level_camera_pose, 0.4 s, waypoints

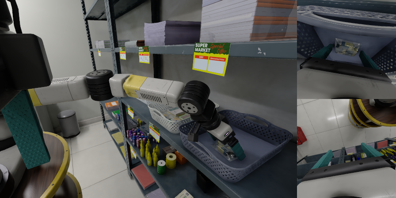R -120 125 94, 0 100 0, -49 0 87, 110. L 266 355 430, 56 81 19, -33 1 94, 104. Camera 380, -2 35 94, 100 5 0
R470531273500600500451500587110 L567589358556581519467501594104

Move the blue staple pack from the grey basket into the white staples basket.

L568589358556580520466500594104
